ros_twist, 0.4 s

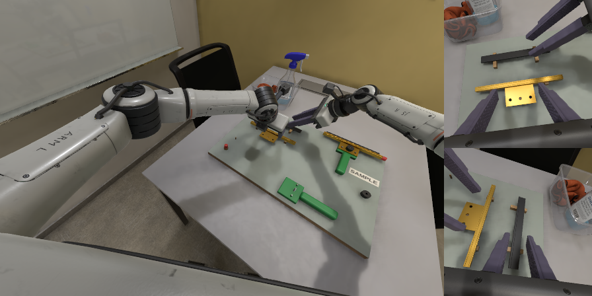R 716 -215 73, 43 49 -76, 86 -49 18, 35. L 642 -111 75, 50 -28 -82, -50 -87 -1, 84. Base. Camera 146 12 524, 63 10 -77, 16 -99 0

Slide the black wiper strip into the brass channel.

right_twist: {linear: {x: 0.016, y: 0.017, z: -0.062}, angular: {x: 0.02, y: 0.00, z: 0.00}}
right_gripper: {position: 0.035}
left_twist: {linear: {x: 0.018, y: -0.013, z: -0.066}, angular: {x: 0.00, y: 0.00, z: 0.01}}
left_gripper: {position: 0.084}
cmd_vel: {linear: {x: 0.000, y: 0.000}, angular: {z: 0.000}}
